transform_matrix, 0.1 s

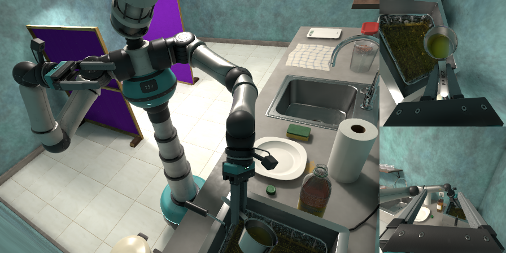R 348 -90 598, 43 90 -7, 90 -43 -1, 80. L 654 134 287, 53 -28 -80, 42 -74 53, 17. Camera 945 40 861, -76 7 -65, 24 96 -17
right matrix: 0.040 0.902 0.430 0.348 0.058 -0.432 0.900 -0.090 0.998 -0.011 -0.070 0.598; gripper: 0.080
left matrix: 0.739 0.417 0.529 0.654 0.616 -0.736 -0.282 0.134 0.271 0.534 -0.801 0.287; gripper: 0.017

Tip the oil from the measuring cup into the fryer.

left matrix: 0.729 0.393 0.560 0.653 0.645 -0.669 -0.370 0.137 0.230 0.631 -0.741 0.288; gripper: 0.000
